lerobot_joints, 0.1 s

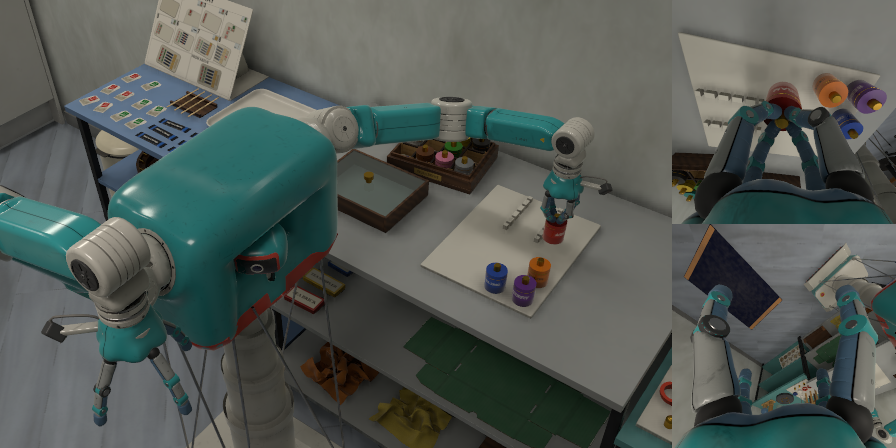R joints 9 146 3 85 -34 102 92, 310 -459 1306, 0 0 -100, 0 100 0, 126, tips 0 -73 123, 72 0 123, 0 72 123, -72 0 123. L joints 35 70 -16 77 -108 102 -31, 454 569 943, 0 0 -100, 83 -56 0, 10, tips 0 10 123, 13 0 123, 0 -14 123, -11 0 123. Torso joints 454. Base. Camera 916 -810 2109, -48 59 -65, 80 60 -3
{"right_j1.pos": 8.6, "right_j2.pos": 146.5, "right_j3.pos": 2.7, "right_j4.pos": 85.4, "right_j5.pos": -33.6, "right_j6.pos": 102.4, "right_j7.pos": 92.2, "right_grip.pos": 100, "right_thumb_x.pos": 0.0, "right_thumb_y.pos": -72.6, "right_thumb_z.pos": 123.2, "right_index_x.pos": 72.4, "right_index_y.pos": 0.0, "right_index_z.pos": 123.3, "right_middle_x.pos": 0.0, "right_middle_y.pos": 72.4, "right_middle_z.pos": 123.3, "right_ring_x.pos": -72.4, "right_ring_y.pos": 0.0, "right_ring_z.pos": 123.3, "left_j1.pos": 34.6, "left_j2.pos": 70.0, "left_j3.pos": -16.3, "left_j4.pos": 76.7, "left_j5.pos": -108.0, "left_j6.pos": 102.0, "left_j7.pos": -31.3, "left_grip.pos": 8, "left_thumb_x.pos": 0.0, "left_thumb_y.pos": 9.9, "left_thumb_z.pos": 123.2, "left_index_x.pos": 12.7, "left_index_y.pos": 0.0, "left_index_z.pos": 123.1, "left_middle_x.pos": 0.0, "left_middle_y.pos": -13.6, "left_middle_z.pos": 122.9, "left_ring_x.pos": -10.8, "left_ring_y.pos": 0.0, "left_ring_z.pos": 122.7, "t1.pos": 453.9, "forward.pos": 0.0, "left.pos": 0.0, "turn_left.pos": 0.0}

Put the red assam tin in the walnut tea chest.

{"right_j1.pos": 8.7, "right_j2.pos": 146.5, "right_j3.pos": 2.7, "right_j4.pos": 85.4, "right_j5.pos": -33.6, "right_j6.pos": 102.4, "right_j7.pos": 92.3, "right_grip.pos": 100, "right_thumb_x.pos": 0.0, "right_thumb_y.pos": -72.5, "right_thumb_z.pos": 123.2, "right_index_x.pos": 72.3, "right_index_y.pos": 0.0, "right_index_z.pos": 123.3, "right_middle_x.pos": 0.0, "right_middle_y.pos": 72.3, "right_middle_z.pos": 123.3, "right_ring_x.pos": -72.3, "right_ring_y.pos": 0.0, "right_ring_z.pos": 123.3, "left_j1.pos": 27.3, "left_j2.pos": 79.2, "left_j3.pos": -14.3, "left_j4.pos": 82.6, "left_j5.pos": -99.3, "left_j6.pos": 99.4, "left_j7.pos": -30.9, "left_grip.pos": 0, "left_thumb_x.pos": 0.0, "left_thumb_y.pos": -3.9, "left_thumb_z.pos": 115.4, "left_index_x.pos": -6.1, "left_index_y.pos": 0.0, "left_index_z.pos": 111.8, "left_middle_x.pos": 0.0, "left_middle_y.pos": 6.3, "left_middle_z.pos": 111.0, "left_ring_x.pos": 6.5, "left_ring_y.pos": 0.0, "left_ring_z.pos": 112.0, "t1.pos": 453.6, "forward.pos": 0.1, "left.pos": 0.2, "turn_left.pos": 0.0}
